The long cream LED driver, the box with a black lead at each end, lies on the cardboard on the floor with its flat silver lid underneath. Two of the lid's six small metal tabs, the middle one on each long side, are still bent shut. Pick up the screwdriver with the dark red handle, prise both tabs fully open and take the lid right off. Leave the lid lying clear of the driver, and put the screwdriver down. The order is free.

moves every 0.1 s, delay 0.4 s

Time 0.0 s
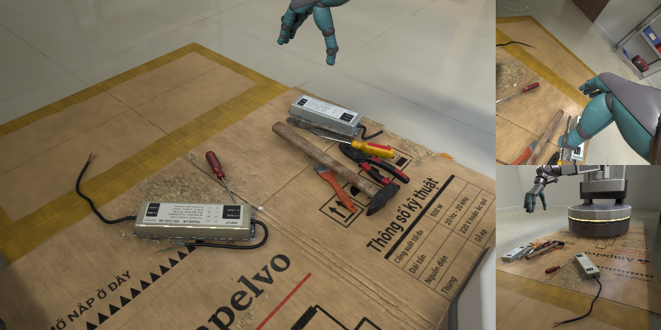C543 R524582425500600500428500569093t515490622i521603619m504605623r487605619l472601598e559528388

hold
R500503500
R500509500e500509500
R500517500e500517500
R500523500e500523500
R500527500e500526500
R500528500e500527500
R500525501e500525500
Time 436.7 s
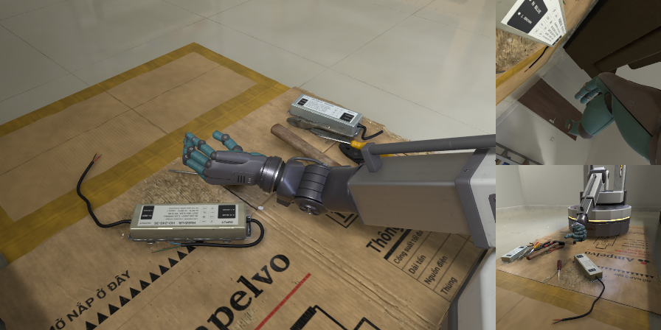C543 R476614395452488587413497451046t515517622i521578623m504578623r487577619l473580607e540603351

R501505504488513509500
R501505504488513509500
R501505504488513508500
R501504504488513508500
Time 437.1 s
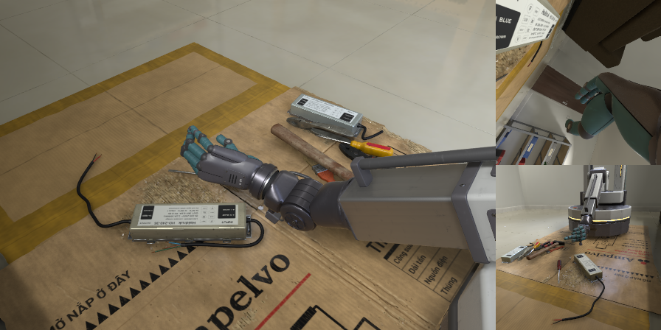C543 R477616397469499595407478470046t515517622i521578623m504578623r487578619l473580607e535605346

R501504504488513509500
R501504504488514509500
R501504504488513508500
R501504504488513508500
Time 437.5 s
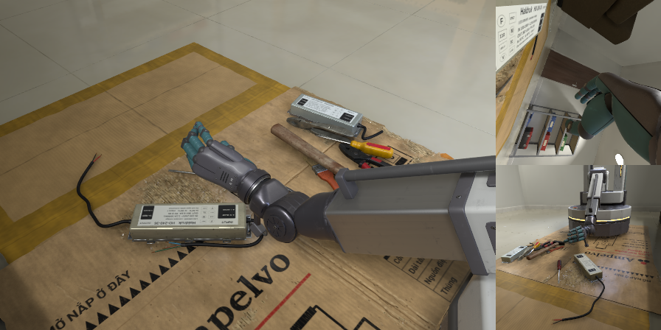C543 R478618398486513598407463492046t515517622i521578623m504578623r487578619l473580607e529605341

R501504505488513509500
R500505505488513509500
R501504505488513509500
R502504505488513508500
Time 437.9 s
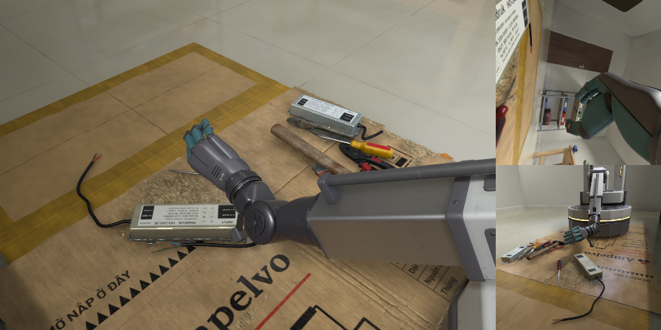C543 R479621400502529596414452517046t515517622i521578623m504578623r487578619l473580607e522603338

R502504505488513508500
R501504506488513508500
R501504506487513509500
R502504506488513509500
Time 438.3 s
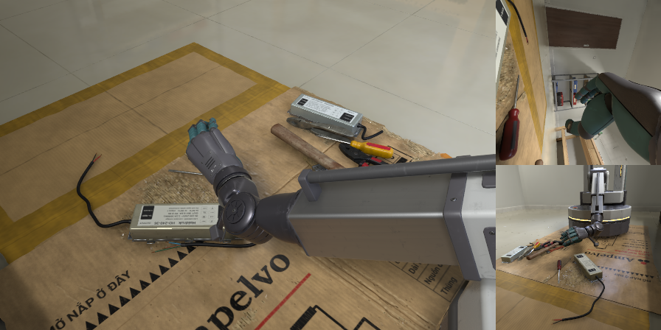C543 R480623402514546588426447540046t515517622i521578623m504578623r487578619l473580607e515600338

R502504506488513509500
R502505506488513508500
R502504506488513508500
R503504506488513508500
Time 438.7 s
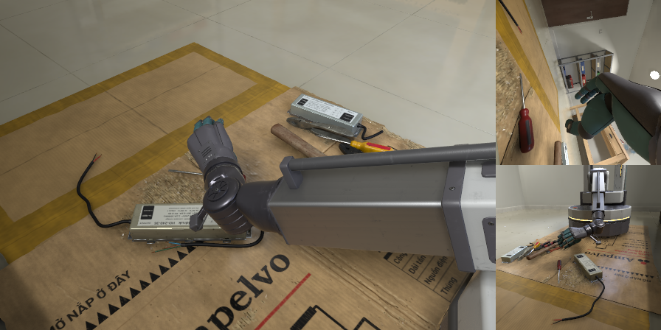C543 R481625404523563574442447562046t515517622i521578623m504578623r487578619l473580607e508595340

R502504506488513509500
R502504506488512509500
R503505506488512509500
R503504507488513509500
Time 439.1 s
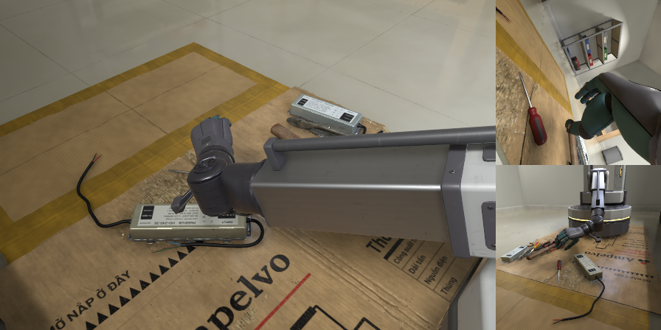C543 R482628406527577558462454580046t515517622i521578623m504578623r487578619l473580607e503590345

R503505507488513508500
R503505506488513508500
R503504506488513508500
R504505507488513509500
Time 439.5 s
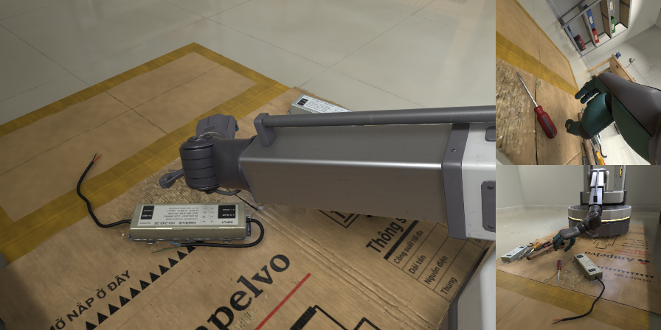C543 R483630407524589539483465592046t515517622i521578623m504578623r487578619l473580607e500585352

R503505506488512508500
R503504506489511507500
R503503505491509506500
R502503503494506504500
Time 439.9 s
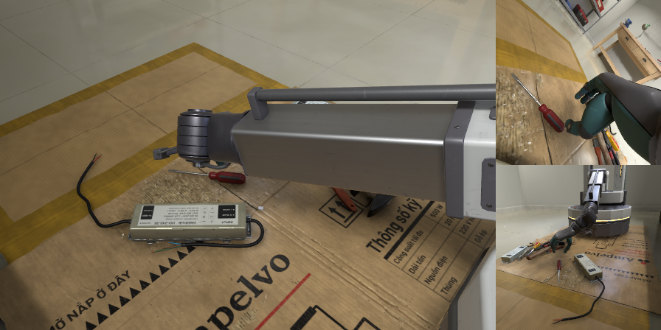C543 R484633409518597519504480598046t515517622i521578623m504578623r487578619l473580607e498581360

R501502502496504503500
R501501502497503502500
R501501502498503502500
R501501501498503502500
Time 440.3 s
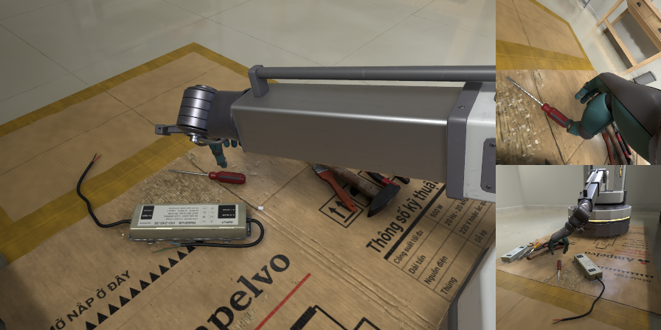C543 R485634411511599504518494598046t515517622i521578623m504578623r487578619l473580607e498578367

R501501501497502502500
R500500501498501501500
hold
R500500500
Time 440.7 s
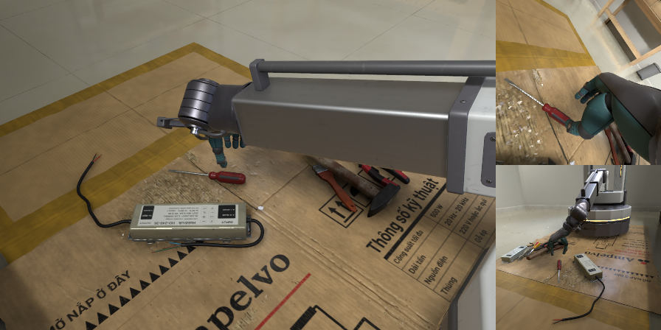C543 R485635411508600500523498597046t515517622i521578623m504578623r487578619l473580607e498578370

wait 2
R498508500
R496516500
R495521500500501499500
R494523500
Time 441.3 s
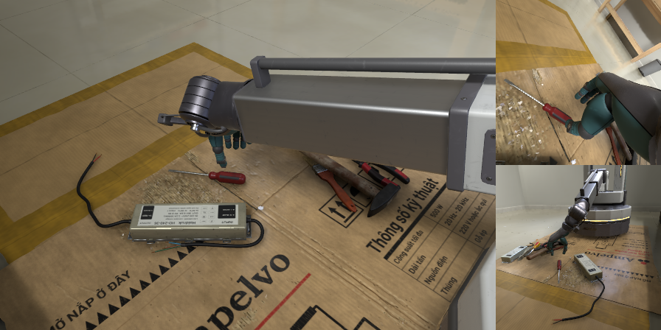C543 R485635411507600498524500597046t515517622i521578623m504578623r487578619l473580607e498577371

R494524499499501499500
R495522499
R497517500
R498513500
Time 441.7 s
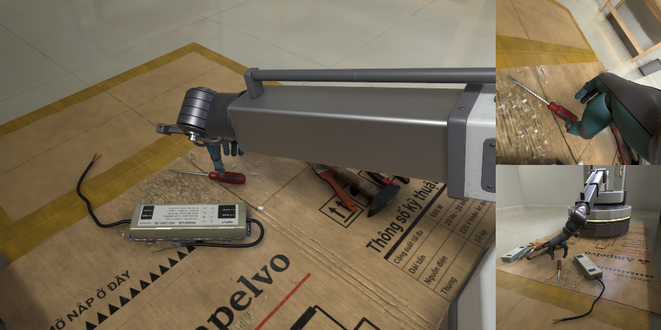C543 R483643411508600498525500597046t515517622i521578623m504578623r487578619l473580607e496584371

R499509500
R500508500
hold
hold
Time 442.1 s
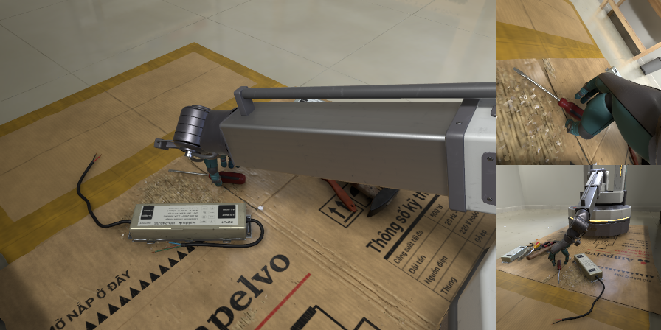C543 R482650411508600497525500597046t515517622i521578623m504578623r487578619l473580607e493591372

R500500500
hold
hold
Rt500504500i500497500m500497500r500497500l500497501
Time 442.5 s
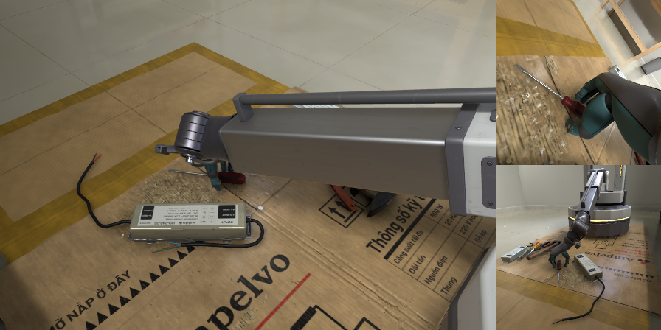C543 R482653411508600497525500597046t515517622i521578623m504578623r487578619l473580607e493593372

Rt500506500i500495500m500495500r500495500l500495501
Ri500495500
Rt500505500i500496500m500495500r500496500l500495501
Rt500504500i500496500m500495500r500496500l500495500
Rt500504500i500496500m500495500r500496500
Rt500504500i500496500m500495500r500496500l500497500
Rt500504500i500496500m500495500r500496500l500495500
Rt500504500i500496500m500495500r500496500l500494500
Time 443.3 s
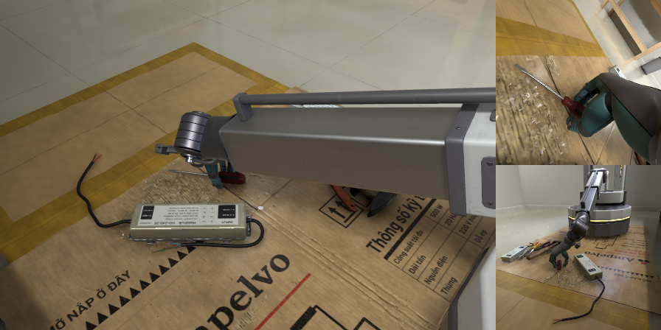C543 R482653411508600497525500597034t515524622i521573623m504572623r487573619l472574608e493593372

Rt500505500i500496500m500495500r500496500l500495500
Rt500505500i500496500m500495500r500496500l500495500
Rt499500500i500495500m500499500r500496500l500495500
Rt501517494i500492498m500495498r500495500l500497500
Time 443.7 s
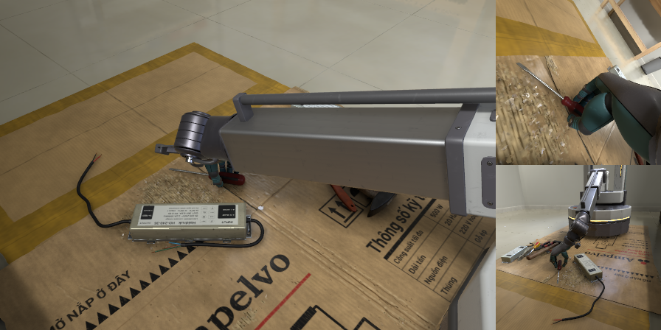C543 R482653411508600497525500597024t515528622i521568623m504566623r487568619l472568608e493593372

Rt504533484i499483495m501490496
Rt507544472i499476491m501486493
Rt506542474r501493498
Ri498473490m500484493l500499500
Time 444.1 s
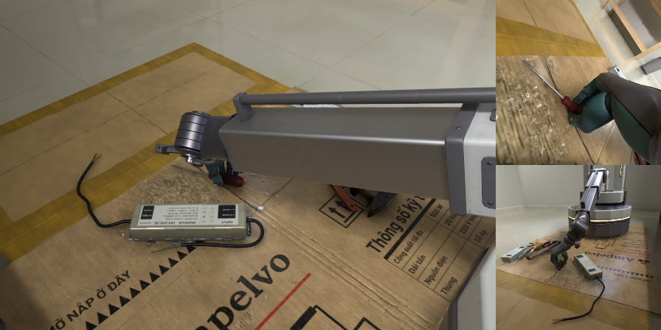C543 R482652411508600497525500597020t515529623i521564623m504563623r487563619l472562608e493593372

Rr501491497
Rr501492497
hold
Ri500471490r501496499
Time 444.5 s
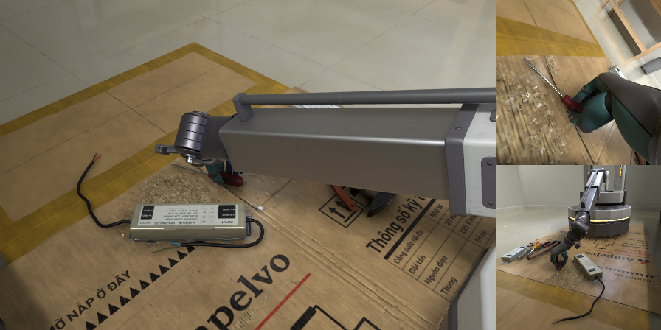C543 R482653411508600497525500597016t517534621i524565623m505564623r487562620l472561608e493593372

hold
hold
Rt501539476i502469489r500497499
hold
